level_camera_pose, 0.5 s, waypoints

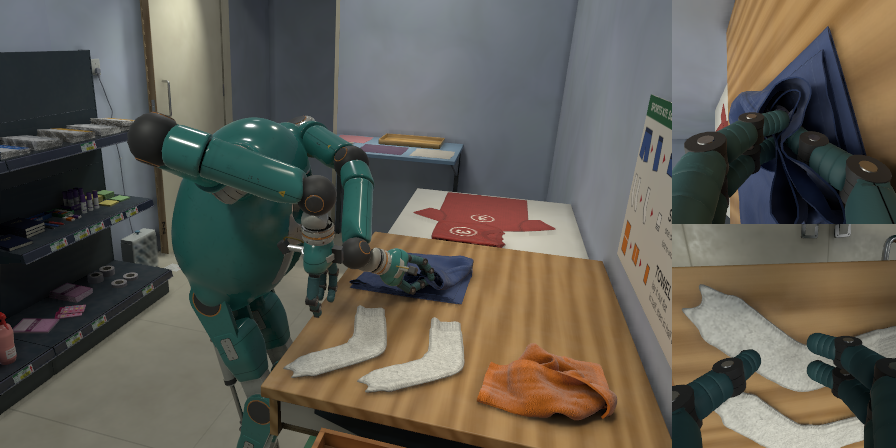R -16 499 963, 5 98 17, 28 -18 94, 34, tips 0 -26 145, 12 25 146, -12 25 146. L 240 569 1241, 79 44 43, -29 88 -38, 0, tips 0 8 145, 12 -4 146, -12 -7 147. Base. Camera 1476, 1 33 94, 100 -3 0
R496625491505598517528482594034t500500500i500500500m500500500 L560642560579544543471588462000t500500500i500500500m500500500 B500500500

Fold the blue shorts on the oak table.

R496625491505598517528482594033 L560642560579544543472588462027t500515500i500483500m500486499
